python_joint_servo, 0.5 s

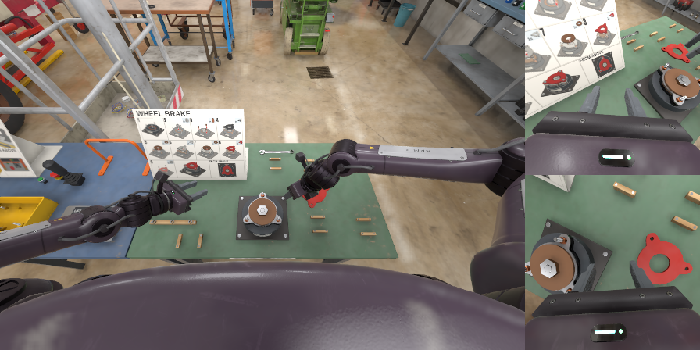R joints 81 48 -110 112 -48 -19 -65, 442 -121 90, 22 23 -95, 52 -85 -9, 62. L joints 35 87 -84 123 5 -6 -119, 433 227 137, 64 -50 -59, -62 -79 0, 46. Torso joints 890. Base. Head 0 57. Camera 125 1 708, 54 0 -84, 0 -100 0
right.servo_j([1.413, 0.838, -1.922, 1.947, -0.834, -0.339, -1.129])
right.gripper.move(0.062)
left.servo_j([0.612, 1.526, -1.464, 2.150, 0.095, -0.101, -2.073])
left.gripper.move(0.046)
torso.move(0.890)
base.move(0.000, 0.000, 0.000)
head.move(-0.001, 0.999)

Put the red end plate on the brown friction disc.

right.servo_j([1.424, 0.671, -1.903, 1.626, -1.106, -0.151, -0.951])
right.gripper.move(0.045)
left.servo_j([0.611, 1.526, -1.464, 2.151, 0.096, -0.101, -2.073])
